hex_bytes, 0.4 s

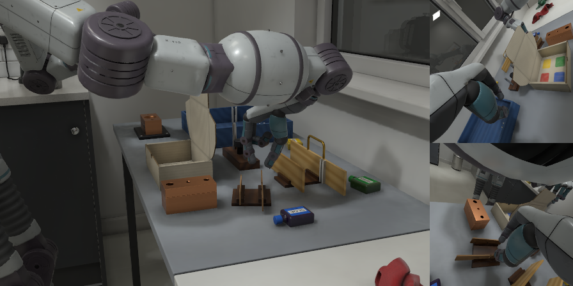R 97 339 1063, -10 99 5, -85 -11 51, 8, tips 21 38 153, 24 78 155, 9 54 93. L -149 225 1489, 21 97 9, -86 14 49, 9, tips 22 -37 154, 24 -79 155, 8 -54 93. Base. Camera 440, -1 27 96, 100 3 0

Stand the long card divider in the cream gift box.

6CF8568D87EE8524EDEE7800800800800800800800800800800800800800800800EBD800800800800800800800800800800800800
